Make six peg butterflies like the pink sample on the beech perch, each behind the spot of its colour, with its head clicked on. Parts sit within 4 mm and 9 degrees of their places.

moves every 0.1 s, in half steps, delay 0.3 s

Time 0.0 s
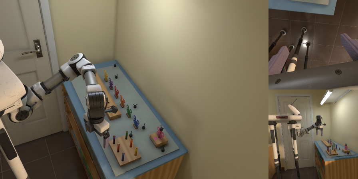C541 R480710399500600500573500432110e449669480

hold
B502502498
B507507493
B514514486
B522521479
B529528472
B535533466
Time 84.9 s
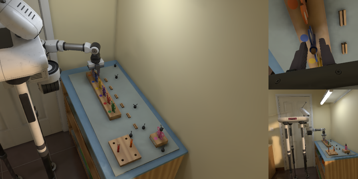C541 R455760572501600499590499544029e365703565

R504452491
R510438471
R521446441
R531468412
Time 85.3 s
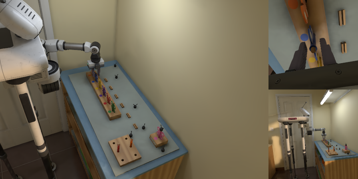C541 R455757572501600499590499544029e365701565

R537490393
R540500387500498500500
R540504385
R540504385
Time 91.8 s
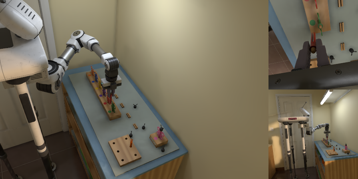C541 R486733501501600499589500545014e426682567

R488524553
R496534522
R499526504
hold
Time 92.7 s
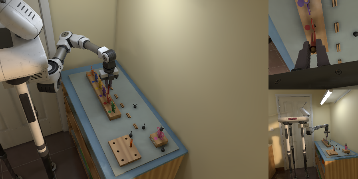C541 R482737518500600500589500545014e411688572

R502540500
R500538500
R500532500
R500536500
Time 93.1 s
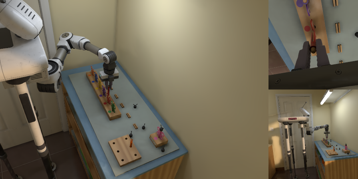C541 R482742518500600499590501544014e411692572

R500546500
R500548500
R500542502
R500536500
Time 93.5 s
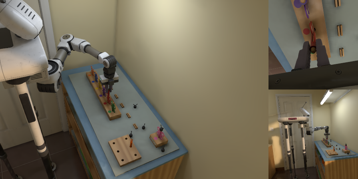C541 R482750518500600498590501544014e411696573

R502532500
R502520500
R500508500
hold
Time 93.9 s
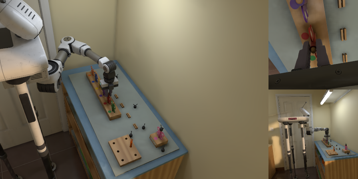C541 R482758518500600498590501544014e411699573

hold
R500506500500500500515
hold
hold
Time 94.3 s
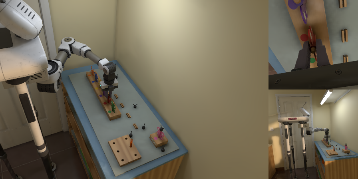C541 R483760518500600498590500544014e411700573

hold
hold
R500500500
R500494500
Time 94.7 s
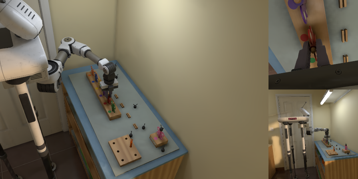C541 R482760518500600499590500544025e411700573

R500480500
R501464496
R510450480
R520446457
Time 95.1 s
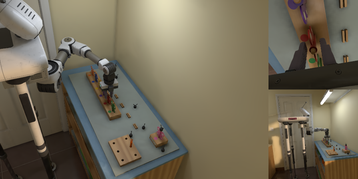C541 R483759518500600498590500544029e411699573

R536464427
R547486405
R553500394500498500500e623490462
R553502392e623492452
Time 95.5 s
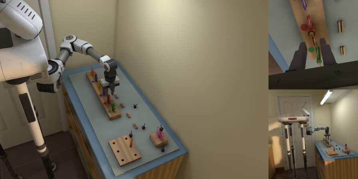C541 R486749510500600499590500544029e420693571

R551504392e619494443
R551504394500500498500e612496436
R553504394e605498430
R553502394e598496423
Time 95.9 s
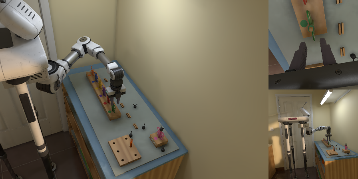C541 R497750488500600499589501545029e445691562

R551504394
R551504394500498498500
R551502392
R551502394
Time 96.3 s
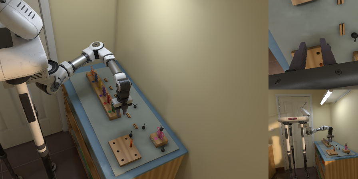C541 R508751466500600499589500545029e466690546

R547506401
R543510414
R530518440
R517522466
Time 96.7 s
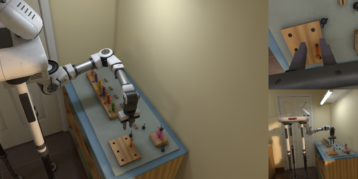C541 R518751445500600500589500546029e481690527

R507516487
R503506496
hold
hold
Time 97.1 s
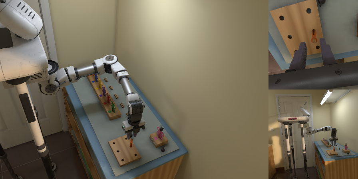C541 R522755436500600500589500546029e485692518

R502510500500498500500
R502520500
R500532500
R500536500
R500536500
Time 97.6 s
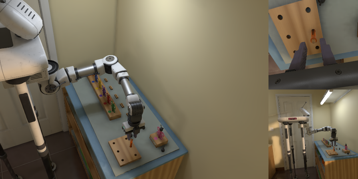C541 R523757436501600500589500546029e486693518

R502530500
R500518500
hold
R500500500
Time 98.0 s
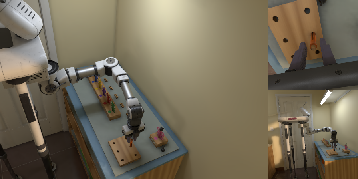C541 R523764436500600500589500546029e486696518

R500500500500500500472
hold
hold
hold
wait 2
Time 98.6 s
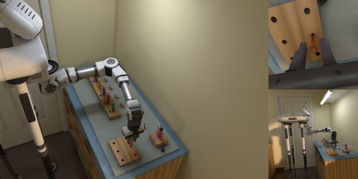C541 R523765436500600500589500546023e486697518

R500490500
R500472500
R500446502
R498422502
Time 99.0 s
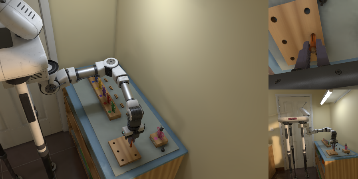C541 R523764436500600500589500546014e486697518

R495404505
R488398518
R477412545500500502500
R463442576
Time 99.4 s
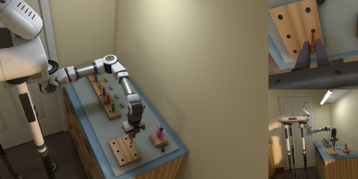C541 R522750437501600500589499546014e485689518

R453472597e444494593
R447490606
R447496608
R447496608
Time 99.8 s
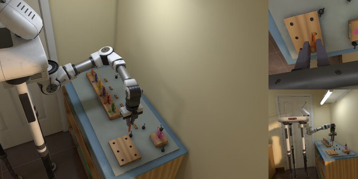C541 R516736450501600499589500546014e476683531

R445496608
R445496608
R447496608
R447496608
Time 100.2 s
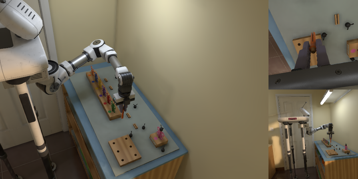C541 R505735472501600499589500546014e460684550

R445496608
R445496608
R447494608500502502500e380508542
R447494608e374492529
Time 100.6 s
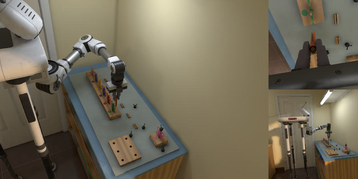C541 R494734494501600499589500546014e438687564

R447494608
R447496608502500500500e376496511
R447496606e380486500
R445494606
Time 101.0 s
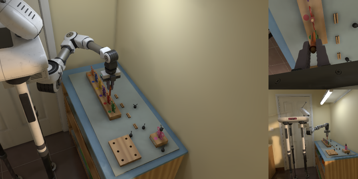C541 R482733516500600499589500546014e413688572

R445492606e392496488
R447494608500500500500e400488479
R447494608e411492477
R445494608e423506479
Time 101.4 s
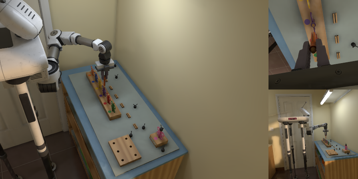C541 R471732538501600499589500545014e389687571

R445496606e430488472
R447496606e440484472
R447494606e451496479
R447494608
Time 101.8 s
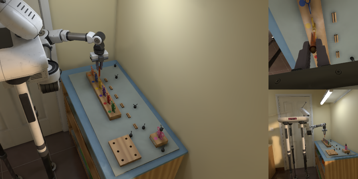C541 R460731560501600499589500545014e372686566

R448504600500500500500
R455518589
R467530565
R483540535
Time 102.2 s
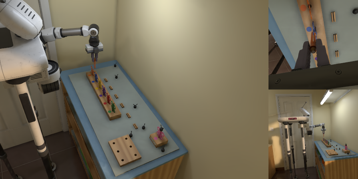C541 R450730581501600499589500545014e363687562

R495534513
R500518502
hold
R500500498
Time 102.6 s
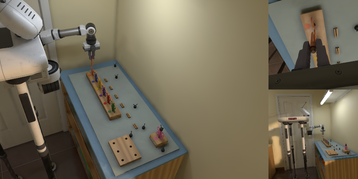C541 R445737590500600499589500545014e361692562

hold
R502500500500496500500
R502500500500492500500
R502500500500484500500
R502500500500474500500
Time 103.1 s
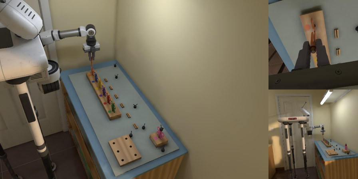C541 R445738590501600499589500545014e361692562

R502498500500468500500
R502498500500468500500
R502500500500472500500
R500500500500478500500
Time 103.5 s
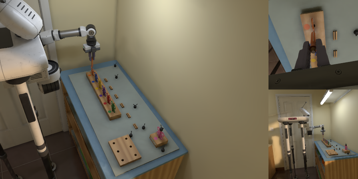C541 R445738591501600499582500558014e361691562

R500500500500486500500
hold
R500500500498498500500
hold
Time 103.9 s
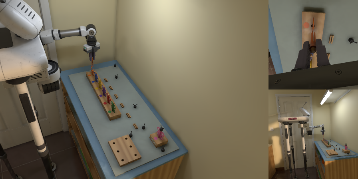C541 R446738591501600500570500571014e361690562

hold
R500510500500498500500
R500522500500496502500
R500534500
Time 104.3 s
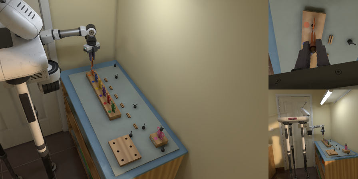C541 R446738591501600499569500573014e361690562

R500540500
R500538500
R500532500
R500538502
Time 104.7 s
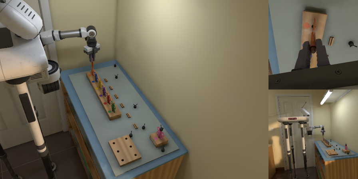C541 R446742591500600498567501574014e361692562

R500548500
R500546500
R500540500
R498536500
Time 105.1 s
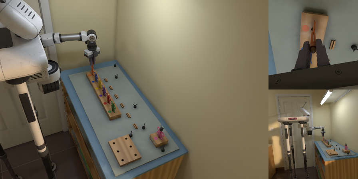C541 R446750591500600498567501574014e361697563

R498534500
R500520500
hold
R500504500
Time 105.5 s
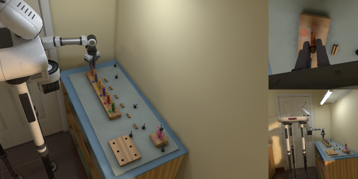C541 R446759590500600498567501574014e360700563

hold
R500504500500500500515
hold
hold
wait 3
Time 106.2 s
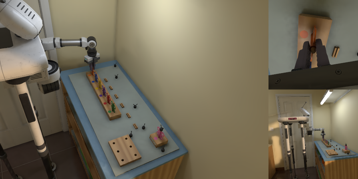C541 R446760590500600499567501574014e360700563

R500496500500500500492
R500482500
R502464500
R508452501500508500500
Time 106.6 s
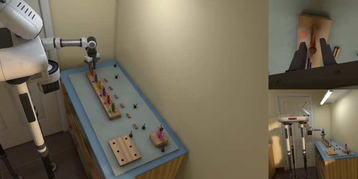C541 R446760590500600499567501574029e360701563

R518450501500520500500
R528466503500530500500
R534484504500536500500
R536500505500540500500
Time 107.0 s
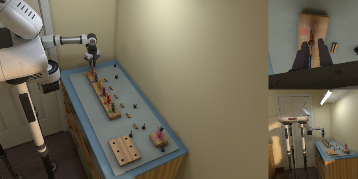C541 R447752591500600499572501569021e362696563

R534506504500542500500
R534510504500542500500
R536510505500540500500
R535512507500540498500
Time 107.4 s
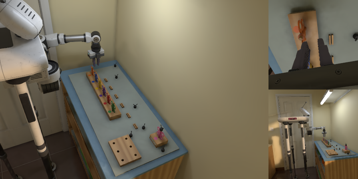C541 R454750592500600499588501547021e368696567

R536512505502540498500
R536512505502540500500
R536512505500540500500
R536512505500540500500
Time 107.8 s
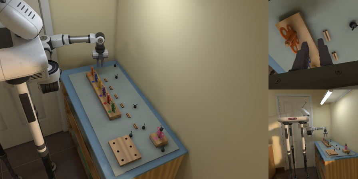C541 R461753593500600499598500520021e375698569

R534512504500540500500
R536510505500540500500
R536512505500540498500
R536512505500542498500
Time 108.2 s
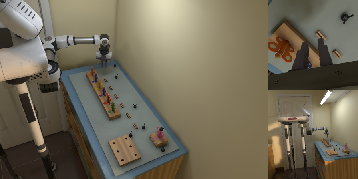C541 R469755594499600499600501491021e382700571

R534512504500542500500
R536510505500540500500
R536512505500540498500
R536512505500540498500
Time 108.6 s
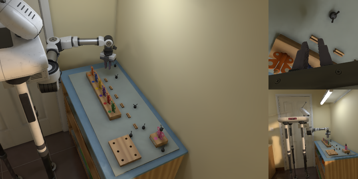C541 R476758595500600499593500462021e389701573

R536514505500540500500
R536516505500540500500
R534518504500540500500
R532522504500538498500
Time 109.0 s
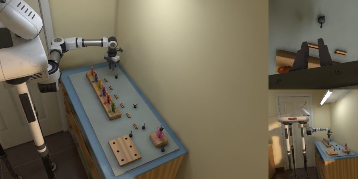C541 R483760596500600499578500438021e396703574

R528526503500532498500
R522532504502522500500
R512532502502514500500
R504522501
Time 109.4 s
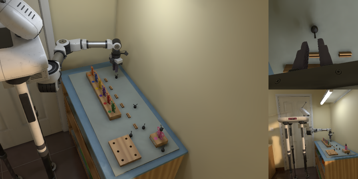C541 R490765597501600499559499419021e403705574

hold
hold
R500500500
R502502500
